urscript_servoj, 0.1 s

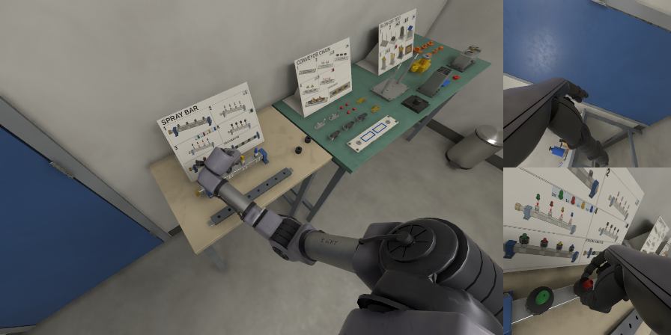R joints 24 3 76 -29 -81 60, 575 -380 937, 0 0 -100, 48 -88 0, 10, tips 9 29 123, 22 65 125, 5 43 66, -12 41 58, -27 39 53. L joints -10 24 110 154 41 -161, 503 377 930, 42 55 -72, -89 9 -45, 96, tips 15 12 123, 26 -105 124, 5 -106 125, -16 -106 122, -40 -102 103. Torso joints 554. Base. Head -53 56. Camera 203 -56 1655, 34 -44 -83, -80 -60 0
servoj([0.4220, 0.0482, 1.3268, -0.5110, -1.4206, 1.0477]) # right
rq_move(229) # right
set_thumb([0.009, 0.029, 0.123]) # right
set_index([0.022, 0.065, 0.125]) # right
set_middle([0.005, 0.043, 0.066]) # right
set_ring([-0.012, 0.041, 0.058]) # right
set_little([-0.027, 0.039, 0.053]) # right
servoj([-0.1721, 0.4196, 1.9195, 2.6877, 0.7175, -2.8058]) # left
rq_move(0) # left
set_thumb([0.015, 0.012, 0.123]) # left
set_index([0.026, -0.105, 0.124]) # left
set_middle([0.005, -0.106, 0.125]) # left
set_ring([-0.016, -0.106, 0.122]) # left
set_little([-0.040, -0.102, 0.103]) # left
set_torso([0.554])
set_base([0.000, 0.000, 0.0000])
set_head([-0.9226, 0.9787])

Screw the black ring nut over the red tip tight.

servoj([0.4948, 0.0216, 1.2016, -0.6088, -1.5333, 1.3001]) # right
rq_move(255) # right
set_thumb([0.021, 0.064, 0.108]) # right
set_index([0.019, 0.031, 0.107]) # right
set_middle([0.005, 0.043, 0.064]) # right
set_ring([-0.011, 0.041, 0.057]) # right
set_little([-0.027, 0.039, 0.052]) # right
servoj([-0.1740, 0.4177, 1.9206, 2.6875, 0.7172, -2.8060]) # left
set_base([0.000, 0.000, -0.0004])
